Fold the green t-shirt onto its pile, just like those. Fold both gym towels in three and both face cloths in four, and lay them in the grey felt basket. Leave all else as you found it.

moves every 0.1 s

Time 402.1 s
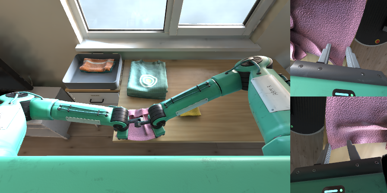C556 R514674305500600500465500594043e595578323 L473677304501600500499500400040e383600304 E500554

R501507500
R501508500501500500500
R500508499501500500497
R500507499
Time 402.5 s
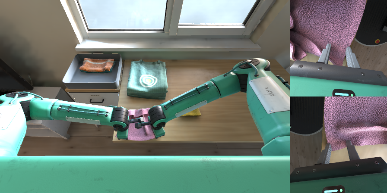C556 R514678306500600500465500594041e595580322 L473677304501600500499500400040e383600304 E500554

R501506499 L500500499
R501505499
R501503499
hold
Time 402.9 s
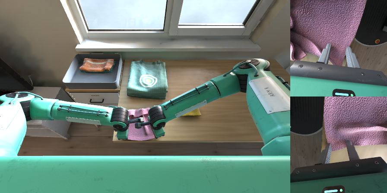C556 R514678306500600501465499594040e595580323 L473677304501600500499500400040e383600304 E500554

R501503499500500500493
R501502499
hold
hold
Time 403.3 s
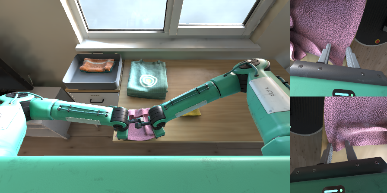C556 R514678306500600501465499594033e595580323 L473677304501600500499500400040e383600304 E500554

R501502498500500500493
hold
R501502499499500500492
hold
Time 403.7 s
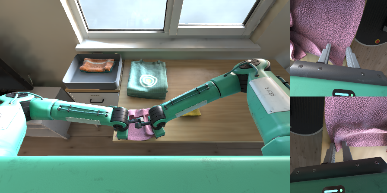C556 R514678306500600500464500593019e595580322 L473677304501600500499500400040e383600304 E500554

R500502499500500500494
hold
R501502499500500500493
R501502499500500500493
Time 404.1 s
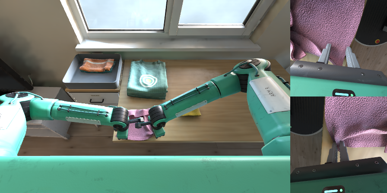C556 R514678306500600500465500593007e595580322 L473677304501600500499500400040e383600304 E500554

hold
hold
hold
hold
R501502499
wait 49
R501501499500501499500 L499499499
R501500499500503499500 L497499500
R502499499500504500500 L495499500
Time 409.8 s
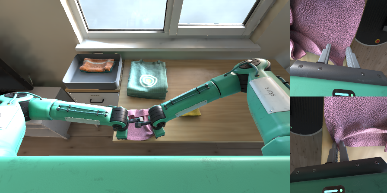C556 R515677306500600500467500594006e595580322 L472677304501600500499500400040e382600304 E500554

R504498498499505500500 L493499500
R505498498499506499500 L491499501
R506499498500507500490 L491500501
R507499498500507500500 L491500500
